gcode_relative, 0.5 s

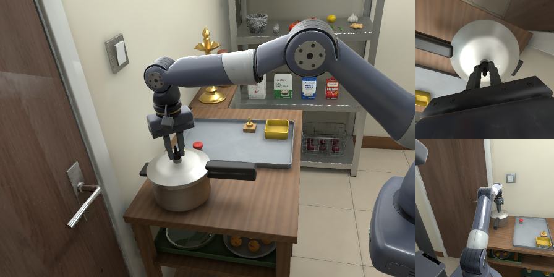R 668 167 996, 0 0 -100, 61 80 0, 20. Base. Camera 167 746 1486, 48 -71 -52, -86 -51 -10

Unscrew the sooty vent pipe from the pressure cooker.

G91 G1 X-0.2 Y1.1 Z0.1 A0.1 B0.0 C59.9 S0.4
